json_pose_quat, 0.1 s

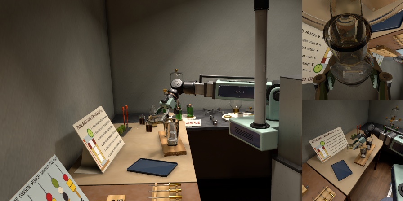R 264 572 195, -39 65 -66, -86 -51 0, 51. Base. Camera -1237 1023 614, 95 -26 -20, -28 -96 -6
{"arm": {"position": [0.264, 0.572, 0.195], "rotation": [0.206, -0.792, 0.448, 0.360], "gripper": 0.051}, "base": [0.000, 0.000, 0.000]}

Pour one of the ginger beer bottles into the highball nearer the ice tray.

{"arm": {"position": [0.266, 0.569, 0.205], "rotation": [0.227, -0.771, 0.438, 0.403], "gripper": 0.038}}
